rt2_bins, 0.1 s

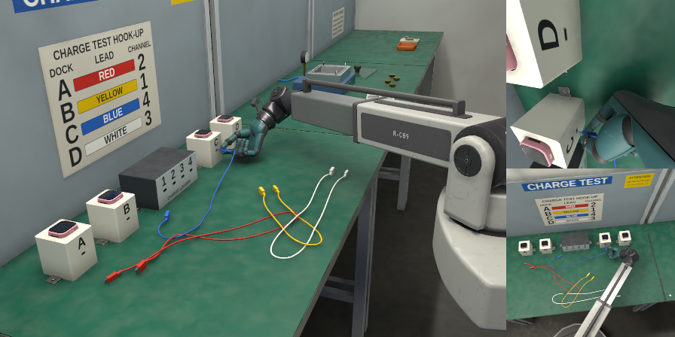R 661 -479 48, 79 62 -3, -3 -1 -100, 0, tips 15 42 121, 16 58 122, 7 34 73, -8 29 64, -17 31 57. Base. Camera 344 895 590, 15 -90 -40, -99 -15 -3

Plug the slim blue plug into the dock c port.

0 128 128 128 128 128 126 255 128 128 128 128 128 128 128 128 128 128 128 128 128 128 128 128 128 128
